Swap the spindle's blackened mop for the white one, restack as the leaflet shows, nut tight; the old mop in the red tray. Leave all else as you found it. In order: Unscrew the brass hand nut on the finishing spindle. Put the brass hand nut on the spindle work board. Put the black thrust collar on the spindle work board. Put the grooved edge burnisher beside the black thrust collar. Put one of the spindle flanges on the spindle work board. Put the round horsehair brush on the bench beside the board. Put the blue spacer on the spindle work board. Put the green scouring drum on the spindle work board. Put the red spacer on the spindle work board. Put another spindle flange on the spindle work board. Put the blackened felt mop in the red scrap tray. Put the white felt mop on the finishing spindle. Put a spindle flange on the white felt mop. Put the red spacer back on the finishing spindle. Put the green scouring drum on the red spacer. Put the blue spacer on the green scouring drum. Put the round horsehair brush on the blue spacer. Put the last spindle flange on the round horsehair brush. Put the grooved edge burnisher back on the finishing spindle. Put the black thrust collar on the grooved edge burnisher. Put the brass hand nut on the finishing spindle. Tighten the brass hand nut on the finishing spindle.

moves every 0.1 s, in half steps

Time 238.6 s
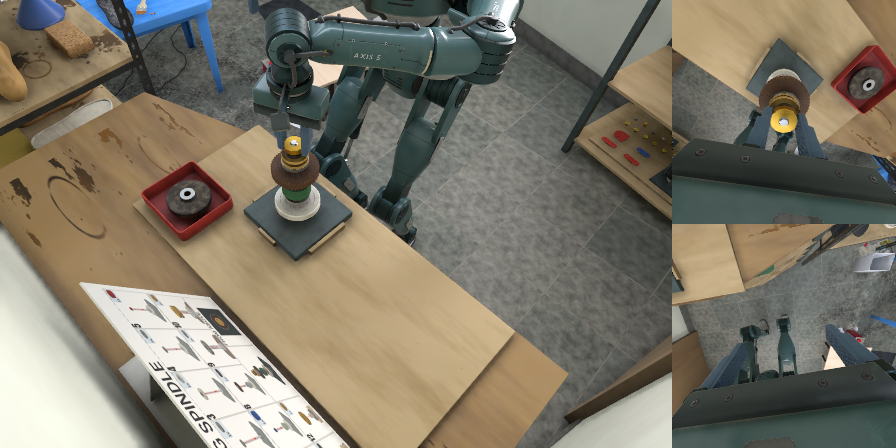C556 R449653495500600500425500566110e423612564 L486662400500600500406500534033e558621414

hold
L500500500500498500510
hold
hold
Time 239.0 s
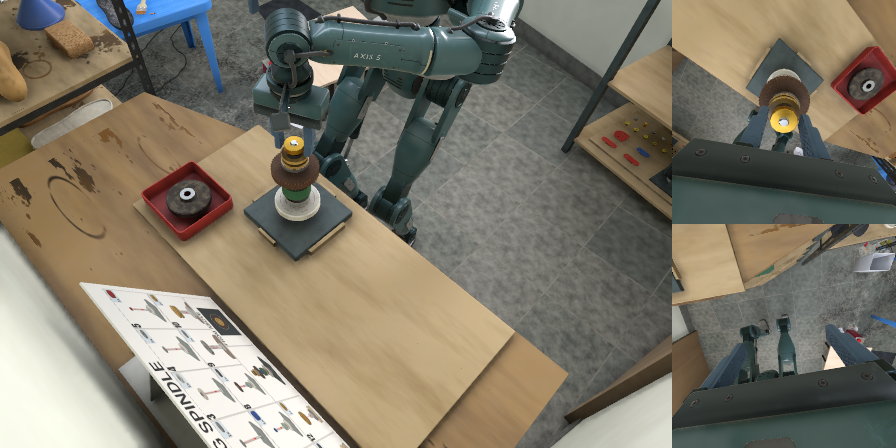C556 R449653495500600500425500566110e423612564 L486662400500600500406500533043e558621414

hold
L500492500500500500537
L500472500
L504454502500500500540
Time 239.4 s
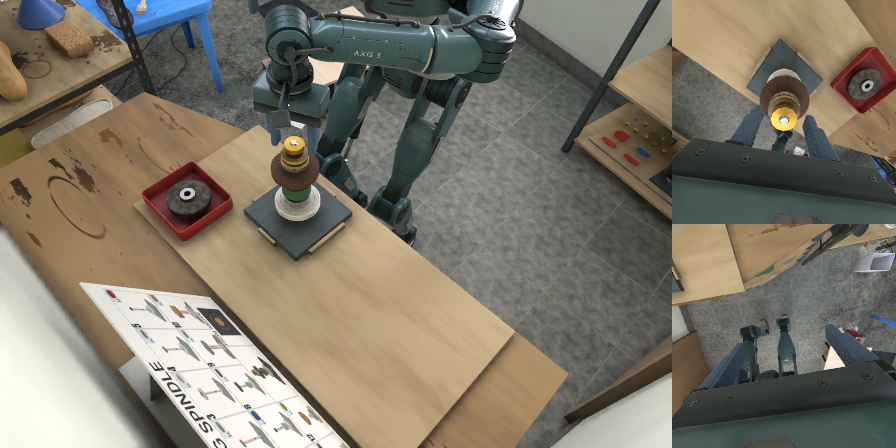C556 R449653495500600500425500566110e423612564 L486660400500600500405500533056e558620414

L511444505500500500540
L527446509500500500540
L553462516e551478492
L574476522
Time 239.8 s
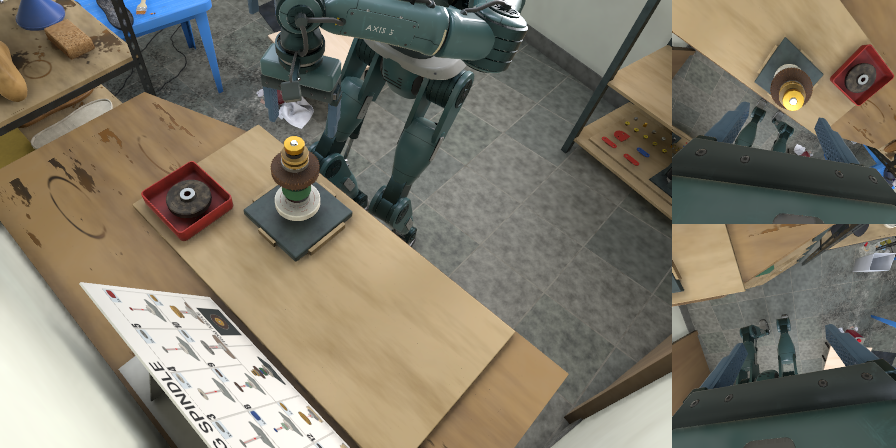C556 R449653495500600500425500566110e423612564 L492649402500600500406500533096e563615414

L588484526e590490486
L594486526e595486492
L593488528e595490498
L588490528
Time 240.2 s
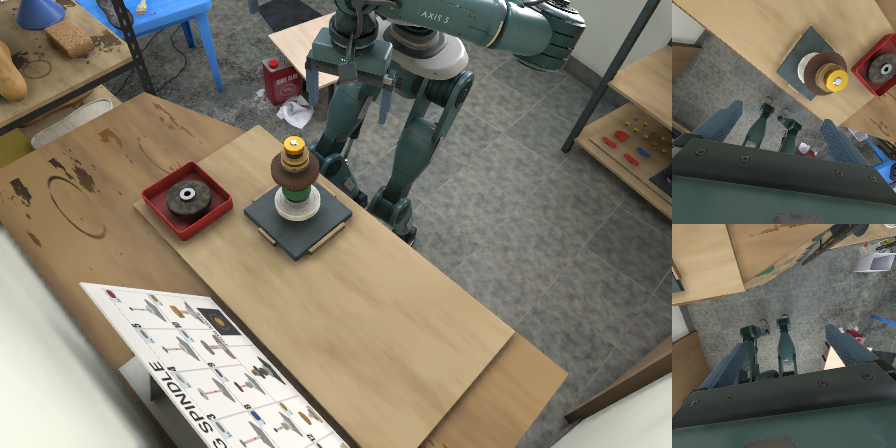C556 R449653495500600500425500566110e423612564 L511646408499600500405499533109e583613413

L568492522
L545494513
hold
L506500503
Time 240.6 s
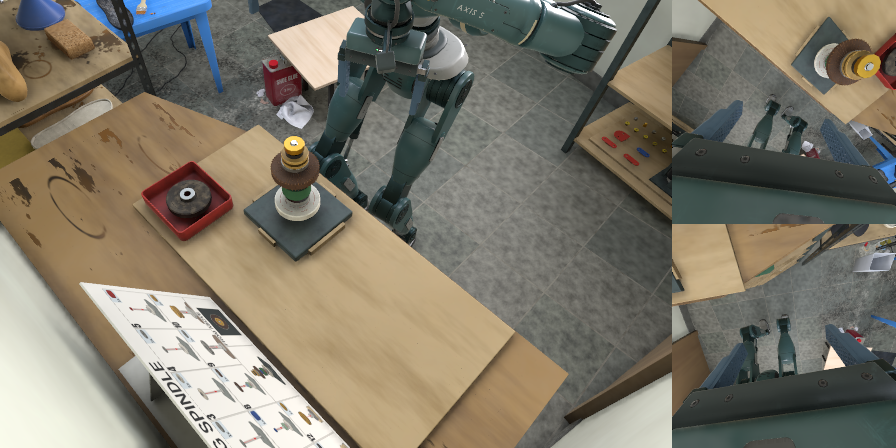C556 R449653495500600500425500566110e423612564 L521644411499600500406500533109e592614413

hold
hold
hold
hold
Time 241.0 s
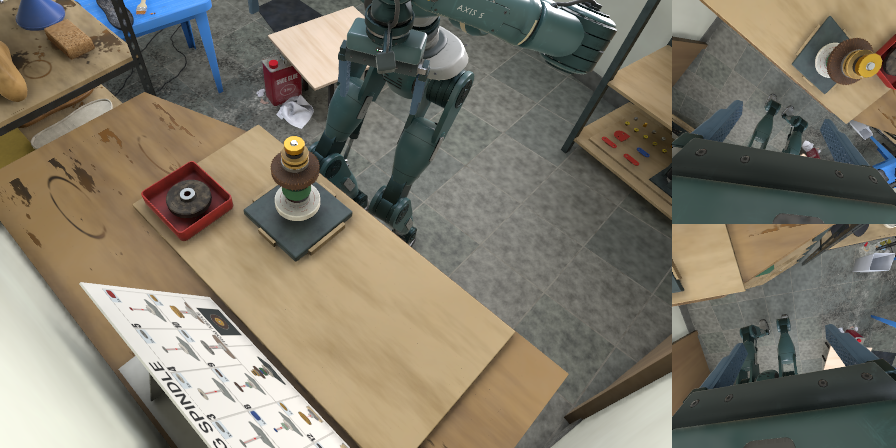C556 R449653495500600500425500566110e423612564 L521644411500600500406500533109e592614413

hold
hold
hold
hold
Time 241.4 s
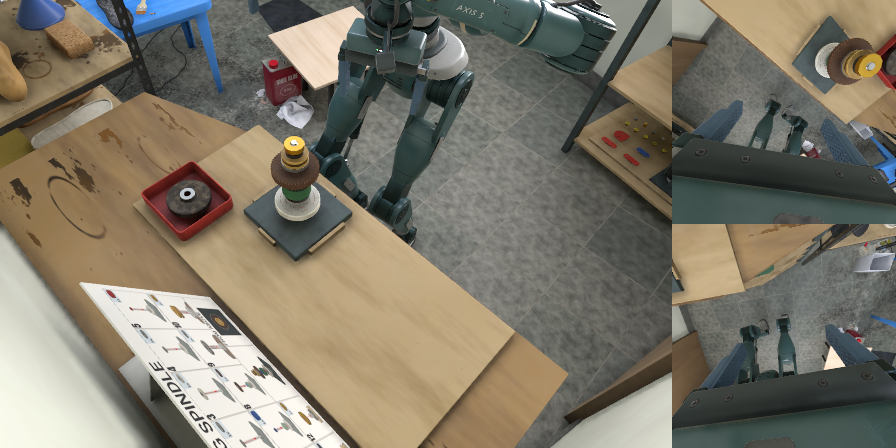C556 R449653495500600500425500566110e423612564 L521644411500600500406500533109e592614413

done
